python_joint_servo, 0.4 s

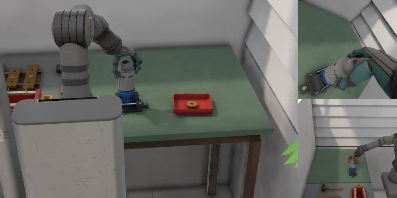R joints -5 6 -13 115 -41 44 80, 461 -134 138, 0 1 -100, 47 -88 -1, 60, tips 12 3 105, 20 76 105, 5 76 106. Torso joints 474. Base. Camera -970 -88 935, 84 -7 -53, -9 -100 -1
arm.servo_j([-0.081, 0.097, -0.232, 2.000, -0.714, 0.776, 1.389])
arm.gripper.move(0.060)
arm.move_thumb(0.012, 0.003, 0.105)
arm.move_index(0.020, 0.076, 0.105)
arm.move_middle(0.005, 0.076, 0.106)
torso.move(0.474)
base.move(0.000, 0.000, 0.000)

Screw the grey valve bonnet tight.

arm.servo_j([0.049, -0.002, -0.310, 2.114, 0.024, 0.390, -0.025])
arm.move_index(0.020, 0.075, 0.105)
